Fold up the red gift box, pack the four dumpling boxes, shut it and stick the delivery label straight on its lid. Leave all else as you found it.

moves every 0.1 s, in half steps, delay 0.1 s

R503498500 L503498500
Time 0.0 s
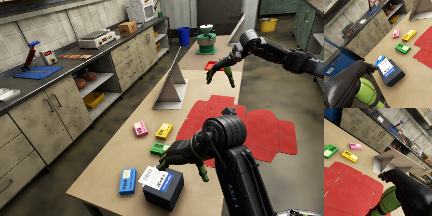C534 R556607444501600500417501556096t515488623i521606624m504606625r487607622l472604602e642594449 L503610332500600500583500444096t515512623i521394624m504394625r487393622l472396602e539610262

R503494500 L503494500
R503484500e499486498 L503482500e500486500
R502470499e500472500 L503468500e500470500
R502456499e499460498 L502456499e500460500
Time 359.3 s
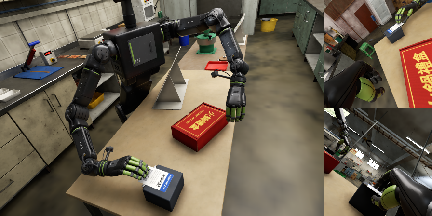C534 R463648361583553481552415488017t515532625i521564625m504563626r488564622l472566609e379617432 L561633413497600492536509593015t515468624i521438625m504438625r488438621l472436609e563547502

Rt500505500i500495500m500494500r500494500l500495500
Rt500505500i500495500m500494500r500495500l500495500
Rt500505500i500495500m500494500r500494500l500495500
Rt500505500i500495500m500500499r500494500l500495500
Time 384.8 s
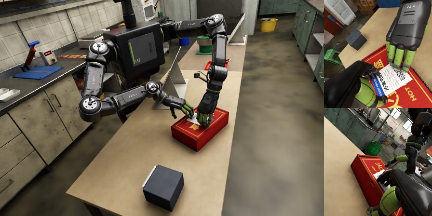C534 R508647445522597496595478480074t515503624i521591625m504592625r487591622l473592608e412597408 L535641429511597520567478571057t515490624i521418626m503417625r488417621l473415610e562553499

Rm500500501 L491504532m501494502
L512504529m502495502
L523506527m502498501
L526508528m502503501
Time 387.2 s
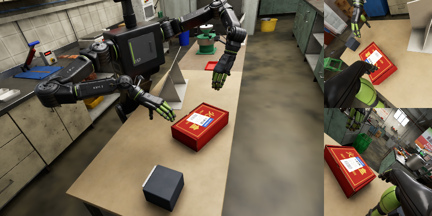C534 R482625415519598492590479462096t515488623i521606624m504607625r487607621l472603603e376573410 L565611467514597518579478556096t515512623i521395624m504393625r488393622l472395602e575540541

hold
hold
hold
hold
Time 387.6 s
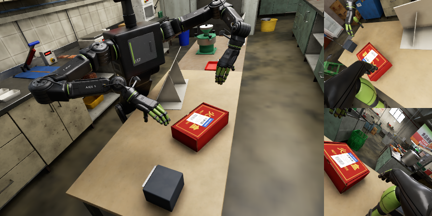C534 R478623410519598491588479458096t515488623i521606624m504607625r487607621l472603603e371571412 L570609472516597518582477552096t515512623i521395624m504393625r488393622l472395602e576541545

hold
R498498504
R498498504
hold
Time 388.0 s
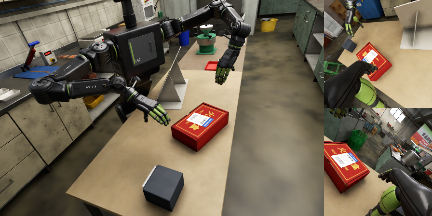C534 R478624410519598491588479458096t515488623i521606624m504607625r487607621l472603603e371571412 L570609472516597518582477552096t515512623i521395624m504393625r488393622l472395602e576541545

hold
hold
hold
hold
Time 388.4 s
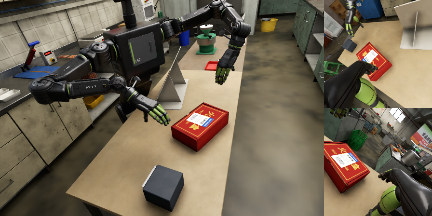C534 R478624410519598491588479458096t515488623i521606624m504607625r487607621l472603603e371571412 L570609472516597518582477552096t515512623i521395624m504393625r488393622l472395602e576541545

hold
hold
hold
hold
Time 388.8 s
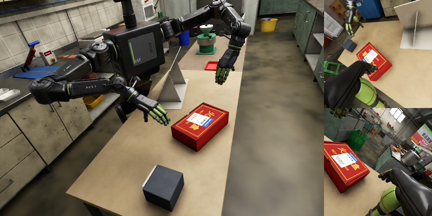C534 R478624410519598491588479458096t515488623i521606624m504607625r487607621l472603603e371571412 L570609472516597518582477552096t515512623i521395624m504393625r488393622l472395602e576541545

done
